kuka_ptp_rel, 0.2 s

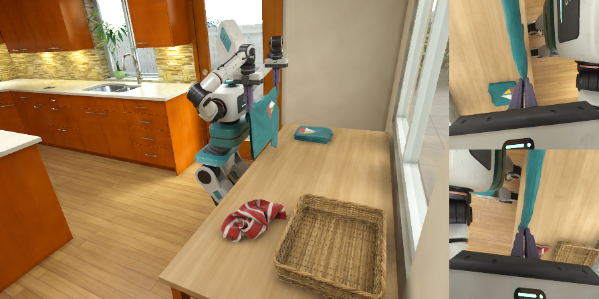R joints 149 56 -96 112 139 -115 -24, 272 -253 1172, 0 0 -100, 100 -1 0, 4. L joints 140 46 -87 111 -40 111 -15, 277 189 1172, 0 0 -100, -100 1 0, 4. Torso joints 306. Base. Camera 750 -1447 1558, -42 80 -42, 90 43 -8

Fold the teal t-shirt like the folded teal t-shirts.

R: GRIP(0.2)
L: GRIP(0.0)
